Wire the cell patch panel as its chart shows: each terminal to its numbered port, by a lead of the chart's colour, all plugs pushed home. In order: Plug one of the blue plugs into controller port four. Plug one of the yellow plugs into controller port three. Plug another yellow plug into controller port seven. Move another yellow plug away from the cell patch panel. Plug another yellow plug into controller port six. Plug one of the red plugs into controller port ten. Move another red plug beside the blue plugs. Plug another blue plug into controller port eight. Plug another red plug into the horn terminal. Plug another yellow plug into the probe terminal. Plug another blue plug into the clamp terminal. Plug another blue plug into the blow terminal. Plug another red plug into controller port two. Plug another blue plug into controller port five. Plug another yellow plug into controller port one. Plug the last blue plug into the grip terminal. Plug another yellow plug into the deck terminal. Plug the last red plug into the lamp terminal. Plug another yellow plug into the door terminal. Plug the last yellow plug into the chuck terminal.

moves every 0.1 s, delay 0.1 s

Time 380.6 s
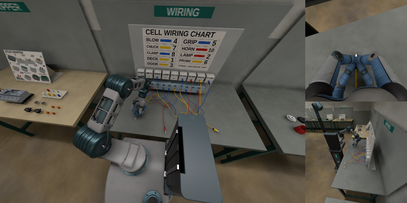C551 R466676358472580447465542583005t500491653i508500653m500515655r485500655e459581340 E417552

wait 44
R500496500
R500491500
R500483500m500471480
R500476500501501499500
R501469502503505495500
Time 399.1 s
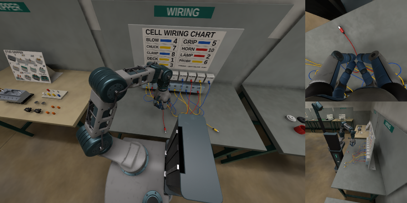C551 R514645355503599490465511593010t500486657i514500657m500515657r486500657e460557317 E417552

R511533482485466505500
R508535486486471505500e513520525
R506533489488478504500
R503527494491486502500
R502521498494492501500
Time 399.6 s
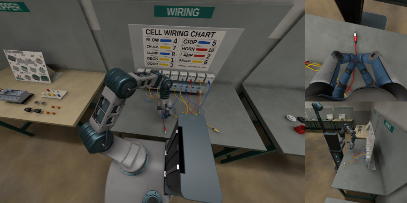C551 R519661346504595469423523560010t500485657i514500657m500515657r486500657e467565327 E417552

R500512500
hold
hold
R500500500500500500500
hold
R501499496498500500500
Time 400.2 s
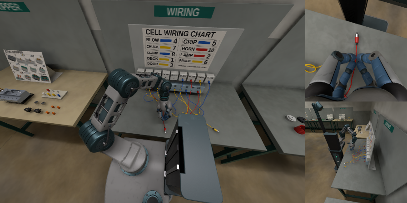C551 R519666346505594466420525555010t500485657i514500657m500515657r486500657e468568331 E417552

R502496489494501499500
R503499479489501499500
R503504470484502498500
R503512469483502498500t500492500i508500500m500508500r492500500
R503519474485502498500
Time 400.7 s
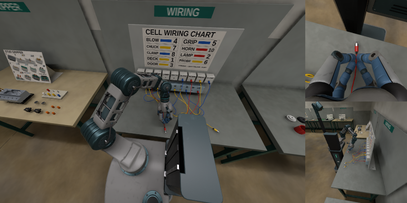C551 R520665337506588453422533553010t500485657i514500657m500515657r486500657e470570335 E417552

R502521482490501498500t500492500i508500500m500508500r491500500
R501518492r495500500
R500513498t500503499i495500499m500495499r505500499
R499510500500500500500t500512496i484500494m500484494r517500494
R500507500t500503499i495500498m500495498r505500498
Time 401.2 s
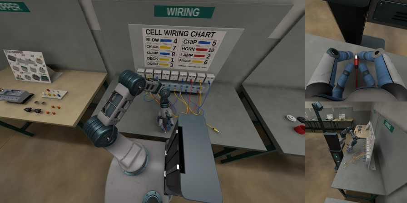C551 R521674329507580440423542548026t500477657i522500657m500522657r478500657e474577341 E417552

Rt500509496i486500493m500486493r514500493
Rt500496502i507500503m500505502r495500502
R500502501t500500503i503500504m500506503r494500503
Rt500499503i504500505
R500502500t500503501i499500502r496500502
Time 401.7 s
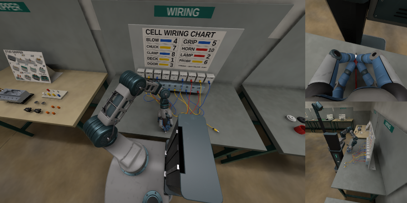C551 R521676329507580440424542549015t500483657i515500656m500517656r484500656e475578342 E417552

Rt500502499i497500499m500497500r502500500
Rt500509495i487500492m500484493r515500493
Rt500516490i476500484m500473485r526500485
Rt500519488i472500479m500467478r533500478
Ri475500481m500468478
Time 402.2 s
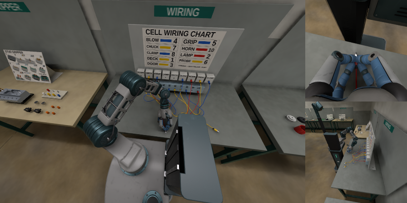C551 R521676329507580441423542548009t500490654i509500654m500517657r483500656e475578342 E417552

Ri476500482
hold
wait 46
R500497500
R500491500e497498497
R500483501
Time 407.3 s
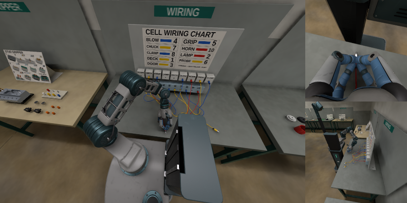C551 R521675329507580441423542548005t500490654i507500653m500515656r485500655e475578342 E417552

R500476501501500500500
R501469502505505497500
R501464504511511494500
R500464508517517491500
R500467513520522490500
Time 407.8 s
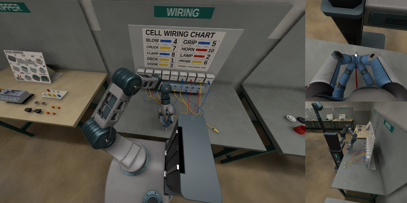C551 R521661331506586449431541560005t500490654i507500653m500515656r485500655e470570335 E417552

R500470517520526490500
R500473518520529491500e489489466
R501476520519532493500e491488471
R501477522518534494500e494484480
R501479525516536496500e496484488
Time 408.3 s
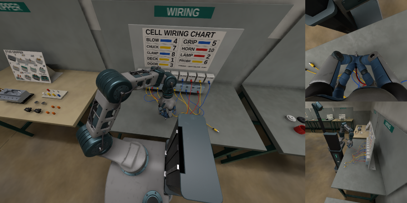C551 R521646341504598479478521595005t500490654i507500653m500515656r485500655e464561319 E417552

R500482526513537497500e497487495
R500483527511539498500e500492501
R501484529509540499500
R501486530507540500500
R501487530506540500500
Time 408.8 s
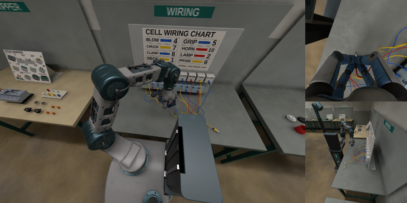C551 R521637355502600497545502589005t500490654i507500653m500515656r485500655e462555317 E417552

R501488531505540500500
R501489532505541501500
R501490532506540501500
R501492532507540501500
R501493532509539502500
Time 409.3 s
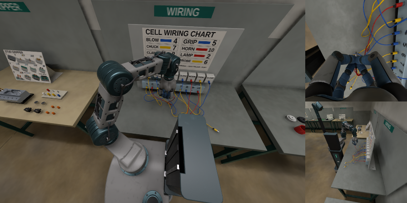C551 R521631372502600504593497537005t500490654i507500653m500515656r485500655e465555322 E417552

R501494532512539503500
R501495532515538504500
R500497532517536505500
R501498532519534507500
R501500531521531509500
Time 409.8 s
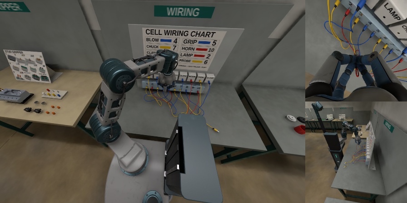C551 R522628389505597525595503470005t500490654i507500653m500515656r485500655e467554325 E417552

R502502530522528510500
R502503530522525510500
R502505528520521510500
R502507525518516509500
R502508521513511506500
